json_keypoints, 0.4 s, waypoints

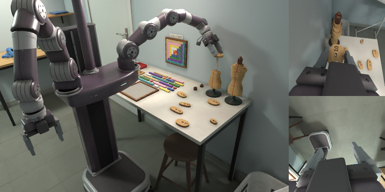R 307 -400 1006, 0 0 -100, 0 -100 0, 94. L 324 713 1062, 67 -6 -74, -10 -99 -1, 51. Base. Camera 1003 -499 1514, -67 56 -49, 67 74 -6
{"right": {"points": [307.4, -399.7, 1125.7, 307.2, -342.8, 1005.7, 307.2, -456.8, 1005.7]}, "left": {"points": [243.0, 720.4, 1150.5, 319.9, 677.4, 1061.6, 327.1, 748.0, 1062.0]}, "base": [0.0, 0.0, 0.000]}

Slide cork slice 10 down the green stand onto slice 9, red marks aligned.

{"right": {"points": [306.8, -399.6, 1125.9, 306.7, -342.5, 1006.0, 306.7, -456.5, 1005.9]}, "left": {"points": [243.5, 720.1, 1098.4, 320.7, 682.0, 1009.4, 326.8, 742.7, 1009.7]}, "base": [0.6, -0.1, 0.000]}
